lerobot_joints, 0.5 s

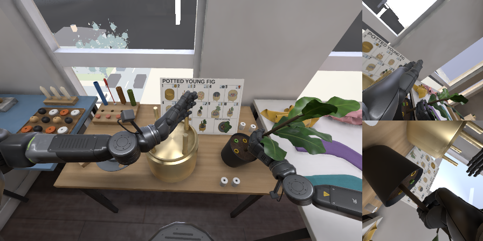R joints 51 73 -96 124 -55 -49 39, 458 -291 194, 91 -39 -17, 39 92 1, 0, tips 17 49 120, 22 55 126, 4 45 121, -12 51 120, -27 53 109. L joints 69 48 -93 131 148 30 10, 386 -41 366, -2 -100 0, -100 2 0, 30, tips 55 -104 74, 26 -144 97, 5 -153 102, -17 -145 98, -40 -123 85. Torso joints 312. Base. Head 3 46. Camera 85 3 682, 67 4 -74, 5 -100 0
{"right_j1.pos": 51.1, "right_j2.pos": 73.4, "right_j3.pos": -96.3, "right_j4.pos": 123.5, "right_j5.pos": -55.2, "right_j6.pos": -48.9, "right_j7.pos": 38.7, "right_grip.pos": 0, "right_thumb_x.pos": 16.9, "right_thumb_y.pos": 49.5, "right_thumb_z.pos": 120.0, "right_index_x.pos": 22.4, "right_index_y.pos": 55.1, "right_index_z.pos": 126.1, "right_middle_x.pos": 4.3, "right_middle_y.pos": 45.3, "right_middle_z.pos": 121.2, "right_ring_x.pos": -11.5, "right_ring_y.pos": 50.9, "right_ring_z.pos": 120.0, "right_little_x.pos": -27.1, "right_little_y.pos": 52.8, "right_little_z.pos": 108.6, "left_j1.pos": 69.4, "left_j2.pos": 48.0, "left_j3.pos": -92.6, "left_j4.pos": 130.7, "left_j5.pos": 147.9, "left_j6.pos": 30.5, "left_j7.pos": 9.5, "left_grip.pos": 31, "left_thumb_x.pos": 55.4, "left_thumb_y.pos": -103.5, "left_thumb_z.pos": 74.2, "left_index_x.pos": 26.4, "left_index_y.pos": -143.5, "left_index_z.pos": 96.8, "left_middle_x.pos": 4.6, "left_middle_y.pos": -153.2, "left_middle_z.pos": 101.7, "left_ring_x.pos": -17.3, "left_ring_y.pos": -144.9, "left_ring_z.pos": 97.6, "left_little_x.pos": -39.9, "left_little_y.pos": -123.0, "left_little_z.pos": 85.0, "t1.pos": 311.9, "forward.pos": 0.0, "left.pos": 0.0, "turn_left.pos": 0.0, "pan.pos": 3.0, "tilt.pos": 46.0}

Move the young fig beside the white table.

{"right_j1.pos": 52.1, "right_j2.pos": 85.0, "right_j3.pos": -96.2, "right_j4.pos": 113.0, "right_j5.pos": -116.6, "right_j6.pos": -32.0, "right_j7.pos": 97.1, "right_grip.pos": 0, "right_thumb_x.pos": 20.5, "right_thumb_y.pos": 69.6, "right_thumb_z.pos": 108.9, "right_index_x.pos": 19.3, "right_index_y.pos": 32.8, "right_index_z.pos": 116.0, "right_middle_x.pos": 4.5, "right_middle_y.pos": 44.0, "right_middle_z.pos": 120.3, "right_ring_x.pos": -11.5, "right_ring_y.pos": 50.9, "right_ring_z.pos": 120.0, "right_little_x.pos": -27.2, "right_little_y.pos": 52.7, "right_little_z.pos": 108.6, "left_j1.pos": 69.4, "left_j2.pos": 48.0, "left_j3.pos": -92.6, "left_j4.pos": 130.7, "left_j5.pos": 148.0, "left_j6.pos": 30.6, "left_j7.pos": 9.5, "left_grip.pos": 31, "left_thumb_x.pos": 55.4, "left_thumb_y.pos": -103.5, "left_thumb_z.pos": 74.2, "left_index_x.pos": 26.5, "left_index_y.pos": -143.5, "left_index_z.pos": 96.8, "left_middle_x.pos": 4.8, "left_middle_y.pos": -153.0, "left_middle_z.pos": 101.5, "left_ring_x.pos": -17.2, "left_ring_y.pos": -144.9, "left_ring_z.pos": 97.6, "left_little_x.pos": -40.0, "left_little_y.pos": -123.0, "left_little_z.pos": 85.0, "t1.pos": 312.0, "forward.pos": 0.0, "left.pos": 0.2, "turn_left.pos": 0.0, "pan.pos": 2.9, "tilt.pos": 46.0}
